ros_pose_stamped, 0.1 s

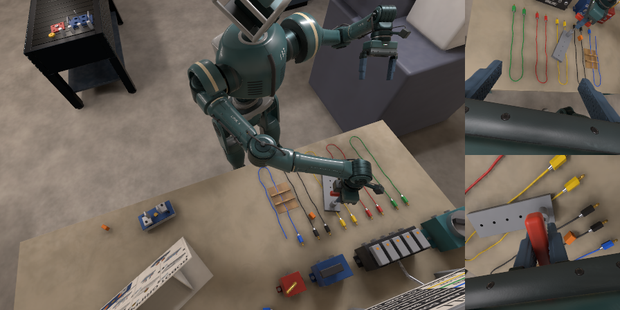R 582 -6 113, 1 -1 -100, 77 -64 1, 16. L 343 339 321, 58 -45 -68, -42 -88 23, 110. Base. Camera 667 -466 1025, -45 22 -87, 56 83 -7
right_pose: {position: {x: 0.5823, y: -0.0065, z: 0.1129}, orientation: {x: 0.905, y: 0.424, z: 0.003, w: 0.004}}
right_gripper: {position: 0.0158}
left_pose: {position: {x: 0.3434, y: 0.3390, z: 0.3212}, orientation: {x: 0.902, y: -0.159, z: 0.355, w: 0.188}}
left_gripper: {position: 0.1100}
base: {forward: 0.0000, left: 0.0000, turn_left: 0.000}

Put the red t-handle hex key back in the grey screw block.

right_pose: {position: {x: 0.5816, y: -0.0057, z: 0.1059}, orientation: {x: 0.906, y: 0.424, z: 0.003, w: 0.003}}
right_gripper: {position: 0.0002}
left_pose: {position: {x: 0.3431, y: 0.3391, z: 0.3212}, orientation: {x: 0.902, y: -0.159, z: 0.355, w: 0.188}}
base: {forward: -0.0002, left: -0.0001, turn_left: 0.000}
